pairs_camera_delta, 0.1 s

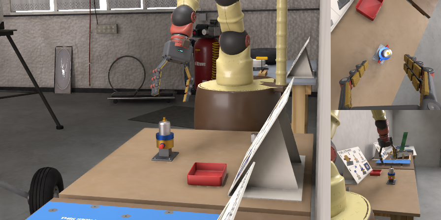R 18 -52 1860, -16 97 -17, -93 -21 -30, 99. Camera 527, -3 -98 -20

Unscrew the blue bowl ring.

position x=-2 y=+7 z=-2 rotation rx=+1.9 ry=+0.4 rz=-0.7
